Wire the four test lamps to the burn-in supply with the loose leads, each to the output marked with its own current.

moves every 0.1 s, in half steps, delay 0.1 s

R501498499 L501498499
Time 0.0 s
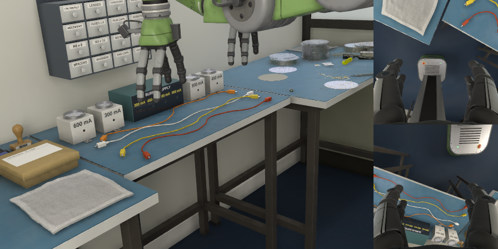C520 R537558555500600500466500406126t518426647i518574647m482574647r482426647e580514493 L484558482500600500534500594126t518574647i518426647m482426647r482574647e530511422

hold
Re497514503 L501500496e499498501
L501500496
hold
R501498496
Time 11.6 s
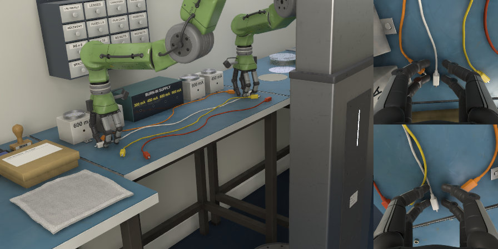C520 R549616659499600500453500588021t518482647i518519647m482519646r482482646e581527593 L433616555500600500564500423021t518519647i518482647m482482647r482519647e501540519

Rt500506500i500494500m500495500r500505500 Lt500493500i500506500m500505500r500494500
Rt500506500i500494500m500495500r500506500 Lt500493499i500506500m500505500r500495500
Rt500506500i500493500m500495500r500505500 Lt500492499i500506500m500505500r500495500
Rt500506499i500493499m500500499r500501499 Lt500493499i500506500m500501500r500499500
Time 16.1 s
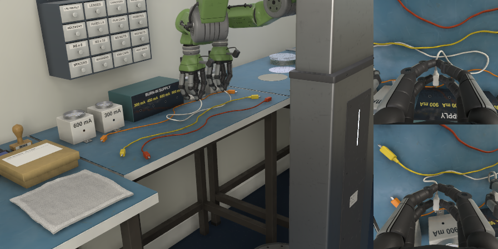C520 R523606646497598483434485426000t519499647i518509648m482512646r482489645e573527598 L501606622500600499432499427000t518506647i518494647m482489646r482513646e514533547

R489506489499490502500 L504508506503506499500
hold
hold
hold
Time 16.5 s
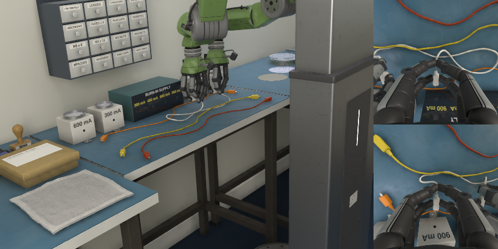C520 R522607645497598482438484423000t519499647i518509648m482512646r482489645e572528599 L502607623501600500430500429000t518506647i518494647m482489646r482513646e514533548

hold
hold
hold
L499500497
hold
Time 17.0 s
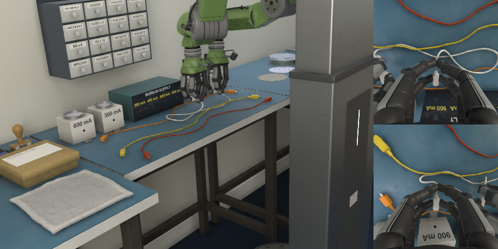C520 R522607645497598482438484423000t519499647i518509648m482512646r482489645e572528599 L502608624501600500430501429000t518506647i518494647m482489646r482513646e514533548

hold
L499498497
hold
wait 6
R491498505 L494498504
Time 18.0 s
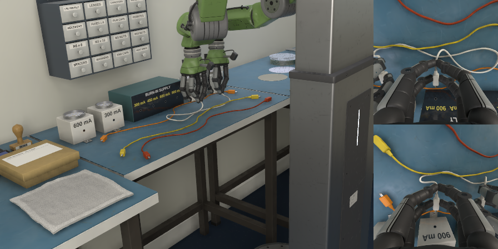C520 R522607645497598482438484423000t519499647i518509648m482512646r482489645e572528599 L501608623501600500430501428000t518506647i518494647m482489646r482513646e513533548

R484498513 L484500513499500502500
R477500521501500498500 L477500519
R471500525 L474500522
R471498523 L476500523502500501500
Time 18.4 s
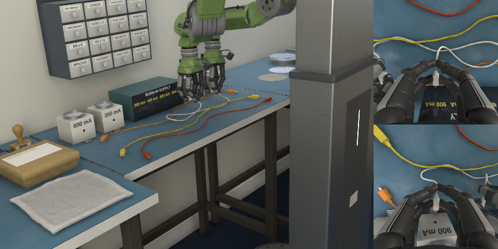C520 R517608650498598482438485423000t519499647i518509648m482512646r482489645e568527604 L497608628500600500430500428000t518506647i518494647m482489646r482513646e511530553

R477498519500500500500 L478502517
R485498511 L485500511
R491500507 L491500507
R493502506 L493502506
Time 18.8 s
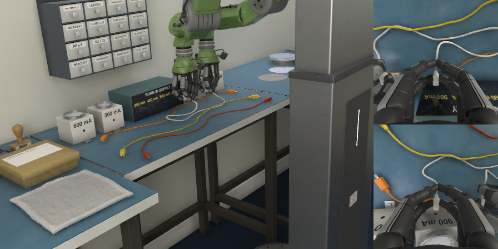C520 R513608653498598482438485423000t519499647i518509648m482512646r482489645e564525608 L494608631500600500430500428000t518506647i518494647m482489646r482513646e510528557

R494504504 L492504503
R492502503 L491502505
R491500505 L492502503
R488498508 L488498508
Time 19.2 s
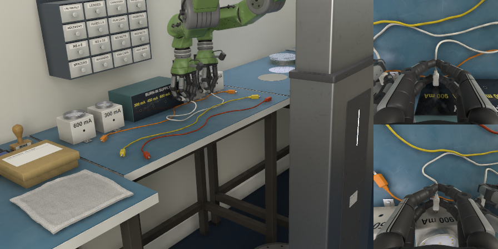C520 R512609654498598482438485423000t519499647i518509648m482512646r482489645e562525610 L492609632500600500430500428000t518505647i518495647m482489646r482513646e509526559

R485496511 L485496511
R481496514 L481496514
R480496518 L477496519
R480496518502500501500 L480496518
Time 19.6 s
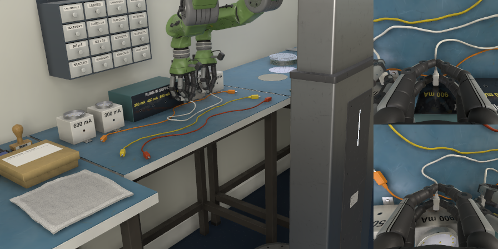C520 R511609655498598482438485423000t519499647i518509648m482512646r482489645e560524612 L491609633500600500430500428000t518505647i518495647m482489646r482512646e507524563

hold
hold
hold
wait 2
R484496513 L484496513
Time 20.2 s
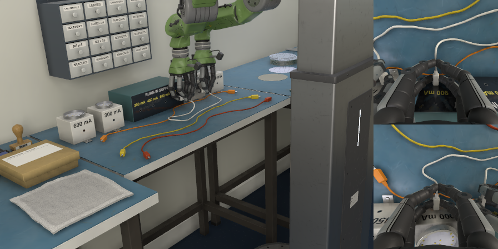C520 R511609656499598481438485423000t519499647i518509648m482513646r482489645e559523613 L491609633500600499430500428000t518505647i518495647m482489646r482512646e507523563

R483496515 L483496515
hold
R481496514
L483498515
hold
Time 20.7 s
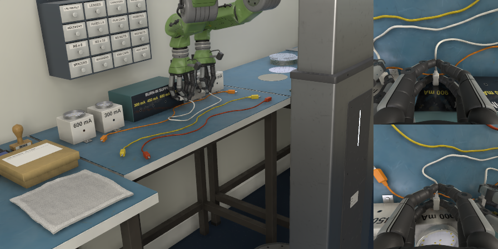C520 R511609656499598481438485423000t519499647i518509648m482513646r482489645e559523613 L491609633500600499430500428000t519505647i518495647m482489646r482512646e507523563

hold
R487496510 L487498510
R493498506 L491498505
R497498503 L495498502
R498498499 L498498499
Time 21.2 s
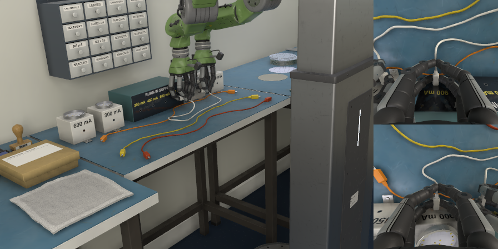C520 R511609656498598482438485423000t519499647i518509648m482513646r482489645e560524612 L491609633500600500430500428000t518505647i518495647m482489646r482512646e507524562

R501498498 L499498497
R501498498 L500498496
R501498496 L501498496
hold
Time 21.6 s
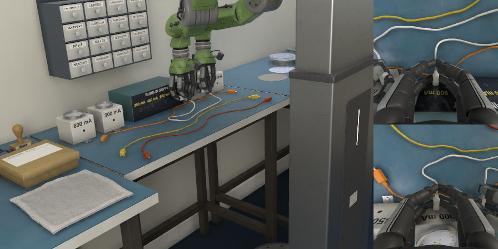C520 R511609655498598482438485423000t519499647i518509648m482513646r482489645e561524611 L491609633500600500430500429000t518505647i518495647m482489646r482512646e508525560

hold
hold
hold
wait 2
R504498495 L505498493
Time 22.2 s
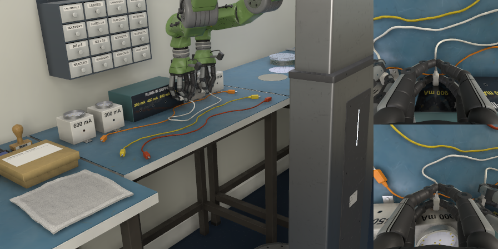C520 R511609655498598482438485423000t519499647i518509648m482512646r482489645e561524611 L491609633500600500430500428000t518505647i518495647m482489646r482512646e508526560

hold
hold
R501498498t499523485i500463476r500529483 L501498496i500534477
R498498499t499514490i500473483m500477488r500522489 L498498499t500484490i500524485m500525487r500476487
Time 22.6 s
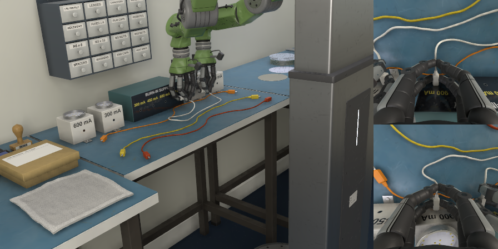C520 R511609655498598482438485423000t519499647i518509648m482512646r482489645e561524611 L491609633500600500430500428000t518505647i518495647m482489646r482512646e508526560

R497498501t499496497i500493494m500493497r500505497 Lt500501497i500503495m500507496r500493496
R498500499t499484500i500508498m500505501r500493501 Lt500513499i500488499m500494500r500505500
R501500496t500484500i500512499m500507500r500492501 L501498496t500514500i500485500m500492500r500507500
R504498495t500486502i500514501m500507501r500491502 L502496494t500513502i500484502m500491501r500507501
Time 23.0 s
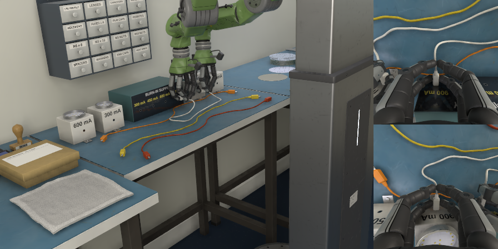C520 R511609655498598482438485423010t518487646i518513646m482516646r482485646e561524611 L491609633500600500430500428010t518515646i518489645m482485646r482516646e508525560

R512488492t500494501i500508501r500495501 L506488490t500505501i500487502m500494501r500504501
R519474490i500502500m500501500r500499500 L508476486i500496501m500498500
R530460490500506500500i500499500 L510454476t500499500i500501500
R535452495501518498500m500499500r500501500 L506438468500496500500m500501500r500499500
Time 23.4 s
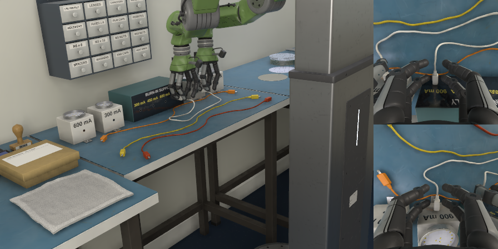C520 R515604654498598482437485424023t518481647i518520646m482520646r482480647e565524608 L492604631500600501430500428025t518520647i518479647m482480647r482520647e509528556

R530464501503546499500 L491442458500482500500
R520480508503572497500 L470456447500464500500
R517492516504590495500 L444474434498444499500
R516494519506594496500 L426490427498428499500
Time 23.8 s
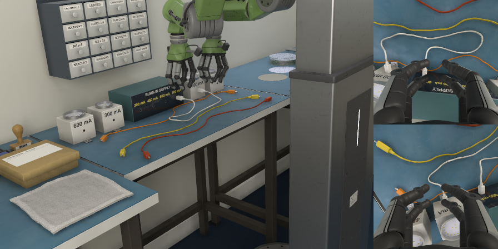C520 R520599656492599487409488461023t518481647i518519646m482519647r482481647e570523604 L487594620499600501450500414023t518519647i518480646m482480647r482519647e509532546

R516496519506596496500 L417498423498422499500
R518496520504598495500 L417498421500422500500
R519498518503598493500 L419498422500422500500
R519498518503596493500e503498497 L421498423499422502500
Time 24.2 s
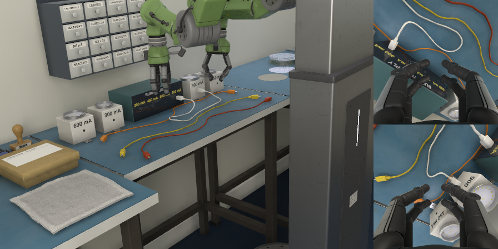C520 R523598661490599497405492531023t518481647i518519646m482519647r482481647e573522601 L469594604500600501505501400023t518519647i518480646m482481647r482519647e506536535

R518500520500596494500e499498502 L420496425497422501500
R517500522500596494500e496494509 L419498424498422499500
R514502523498596495500e492490514 L419498424500422500500
R515504521498596495500e491490518 L421500423499424502500
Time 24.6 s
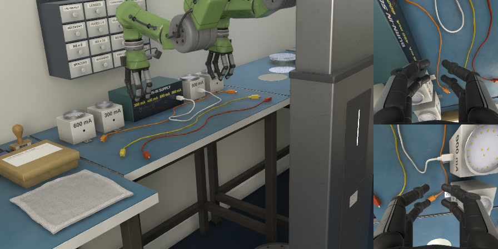C520 R527599666495600502448496585023t518481647i518519646m482519647r482481647e573521603 L452593588500600501560500420023t518519647i518480646m482481647r482519647e502537529

R518504520496594494500e492490520 L424502426499426502500
R518502520495590496500e491492522 L427504430500428500500e486502492
R515502517497578497500 L435508437500438500500e475494492
R510502513499562497500 L447510450497450501500
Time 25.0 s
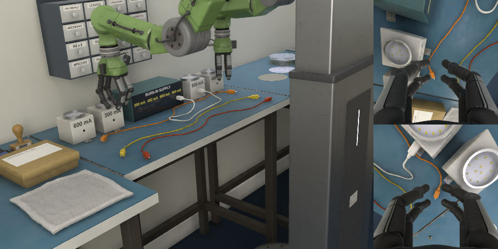C520 R530600671499600501510500599023t518481647i518519646m482519647r482481647e571519607 L436594573500600501592500460023t518519647i518480646m482481647r482519647e497537526

R508502507499542497500 L467510465497466501500
R507502503499526497500 L480506479499480502500
R504498501 L493502491
L500500496500498500500
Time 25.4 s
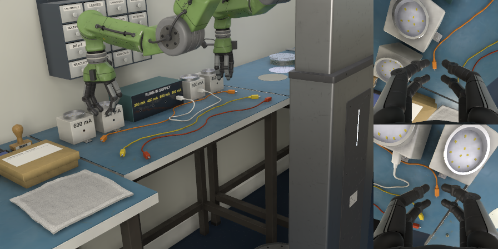C520 R531600672500600500532500595023t518481647i518519646m482519647r482481647e570518608 L431596568500600500597500477023t518519647i518480646m482481647r482519647e495537526

R501498498500500500500
hold
hold
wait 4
R502500501 L501498503
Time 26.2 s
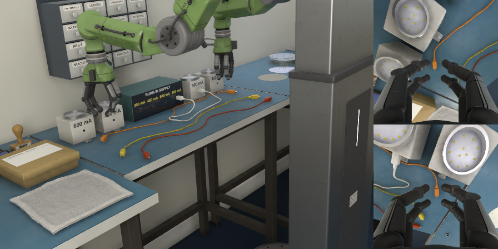C520 R531600672500600500532500595023t518481647i518519646m482519647r482481647e570518609 L431596568500600500597500477023t518519647i518480646m482481647r482519647e495537526

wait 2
R501498498
hold
R501500498 L501500496t500503500i500498500m500498500r500503500
R501506498 L509504495t500508500i500492500m500492500r500508500
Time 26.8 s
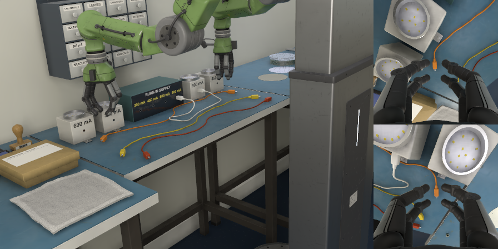C520 R531600673500600500532500595023t518481647i518519646m482519647r482481647e570518609 L431596569500600500597500477023t518519647i518480646m482481647r482519647e495537526

R503514499 L517510494500502500500t500514500i500487500m500487500r500514500
R503526497 L522526494500504500500t500517500i500483500m500483500r500517500
R503538497 L520542493502504501500i500487500m500486500r500514500
R503542497 L513554494
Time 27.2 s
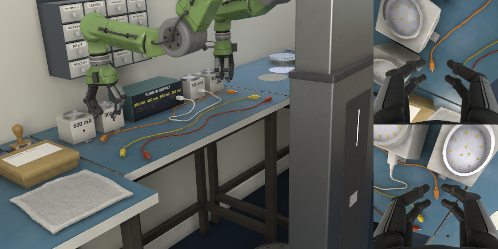C520 R531605672501600500532500595023t518481647i518519646m482519647r482481647e570520610 L434600568500600500597500475052t518535647i518467647m482467647r482534647e498538524

R503538499 L506556496i500496500
R501532498502500501500 L501548498
R501526498 L500538500
R501518498 L501528498
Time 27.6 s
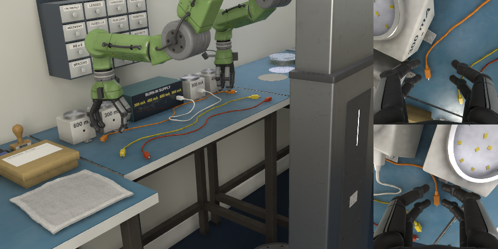C520 R532613672500600500532500595023t518481647i518519646m482519647r482481647e569522611 L435612567500600500597500475062t518539647i518461647m482461647r482539647e498539524

R503512499 L501518498
R501506498 L503510497
R501504496
Ri500501501
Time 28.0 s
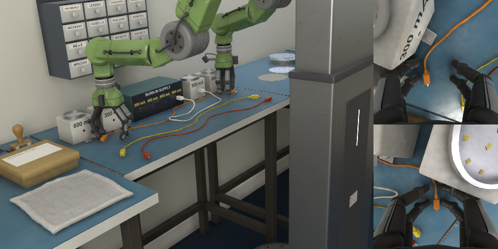C520 R532615672500600501532499595022t518481647i518518646m482519647r482481647e569522611 L435615567500600501597500475062t518539647i518461647m482461647r482539647e498539524

hold
hold
Ri500502502 L500498500
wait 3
Lt500494500i500506500m500506500r500494500
Ri500503502 Lt500489500i500511500m500511500r500489500
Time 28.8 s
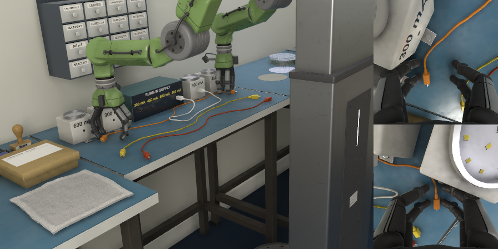C520 R532615672500600501532499595022t518481647i518518646m482519647r482481647e569522611 L435615567500600501597500475060t518538647i518462647m482461647r482539647e498539524

Lt500488500i500512500m500512500r500488500
Lt500488500i500512500m500512500r500488500
Lm500509500r500491500
Ri500504502 Lt500493498i500510498m500510497r500490497
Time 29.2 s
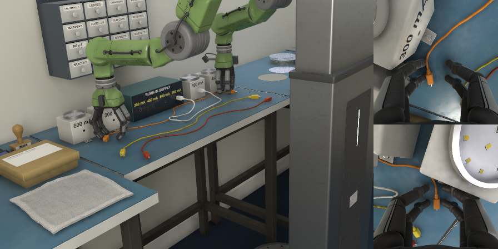C520 R532615672500600501532499595022t518481647i518518646m482519647r482481647e569522611 L435615567500600501597500475032t518523647i518475647m482475647r482525647e498539524

Lt500485495i500522493m500522492r500478492
Lt500477491i500531486m500532486r500469486
Li500526488m500526488
Ri500505502 Lt500510505i500488506m500493504r500507504
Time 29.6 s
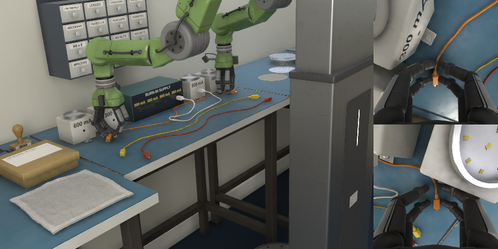C520 R532615672500600501532499595022t518481647i518518646m482519647r482481647e569522611 L435615567500600501597500475000t519508642i518493641m482488643r482513643e498539524

Lt500514506i500484507m500491505r500509505
Lt500515506i500482507m500490505r500510505
L500502500t500505501i500492502m500495502r500505502
L500504500t500499499i500500499m500500499r500500499
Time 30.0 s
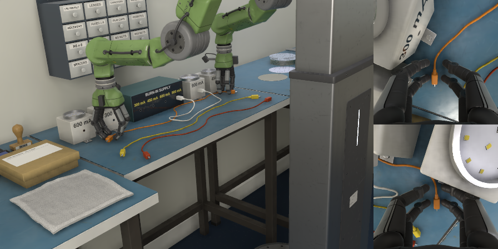C520 R532615672500600501532499595022t518481647i518518647m482519647r482481647e569522611 L435615567500600501597500475028t519522648i518478648m482479648r482521648e498539524

Ri500505502 Lr500498499
Lm500502499r500497499
Ri500506502 Li500501500
Li500501500
Lr500497499
Rt500506500i500496501m500495500r500505500 Lt500495500i500505500m500505500r500494500
Ri500495500
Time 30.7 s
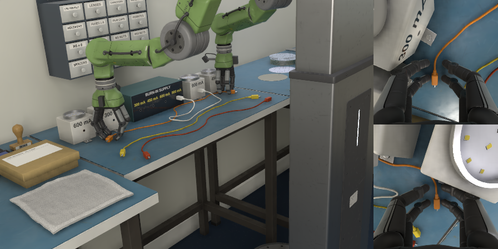C520 R532615672500600501532499595022t518481647i518519646m482519647r482481647e569522611 L435616567500600501597500475023t519520647i518481647m482481647r482519646e498539524

Rt500506500m500495500r500505500 Lt500495500i500505500m500505500r500496500
Rt500506500i500494500m500494500r500505500 Lt500495500i500505500m500505500r500495500
Rt500505500m500495500r500505500 Lt500495500i500505500m500505500r500495500
Rt500506500i500495500m500499500r500501500 L501500498t500495500i500505500m500502500r500495500
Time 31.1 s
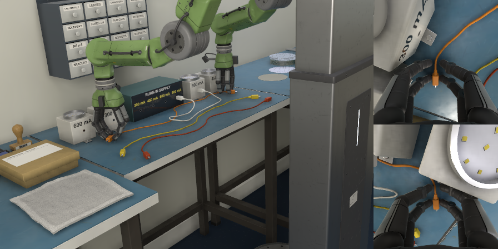C520 R532615673500600501532499595009t518489647i518514646m482514647r482486647e569522611 L435616568500600500597500475010t519513647i518486647m482486647r482514647e498539524

Rt500506499i500495500 Lt500495500i500505500m500500499r500500499
Rt500506500i500495500 Lt500495500i500505500m500500499r500500499
Rt500505500i500495500m500499499 L501502498t500495500i500505500
Rt500505500i500495500 Lt500495500i500506500
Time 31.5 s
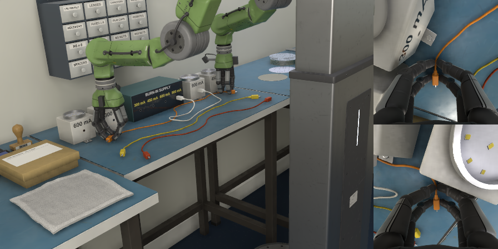C520 R532615672500600501532499595000t518495647i518509647m482515647r482487647e569522611 L435616568500600500597500475000t519507647i518491647m482486647r482514647e498539524

Ri500494500 Lt500494500i500506500
Rt500504499i500493499 Lt500493499i500507499
Ri500492499 Lt500492497i500510496m500507498r500493498
Rt500507497i500491496m500493498r500507498 Lt500483491i500524487m500521491r500479491
